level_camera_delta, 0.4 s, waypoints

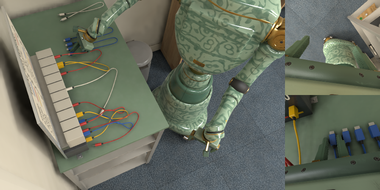R -274 1184 824, -66 70 -27, -37 0 93, 21. L 386 1251 358, 0 100 0, -87 0 50, 110. Base. Camera 2041, 7 89 44, 100 -8 0

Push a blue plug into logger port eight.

R498502500500500500479 L501501500 B500500500
